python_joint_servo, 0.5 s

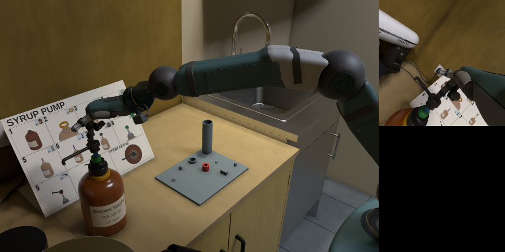R joints -34 30 73 20 6, 661 422 1071, 26 25 -93, 82 45 35, 0, tips 52 87 91, 16 55 127, 6 44 74. Torso joints 507. Camera -4 781 1500, 61 -64 -48, -72 -69 0
arm.servo_j([-0.587, 0.521, 1.275, 0.341, 0.107])
arm.gripper.move(0.000)
arm.move_thumb(0.052, 0.087, 0.091)
arm.move_index(0.016, 0.055, 0.127)
arm.move_middle(0.006, 0.044, 0.074)
torso.move(0.507)

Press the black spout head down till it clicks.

arm.servo_j([-0.584, 0.629, 0.969, 0.730, 0.218])
arm.move_thumb(0.023, 0.047, 0.082)
arm.move_index(0.019, 0.040, 0.121)
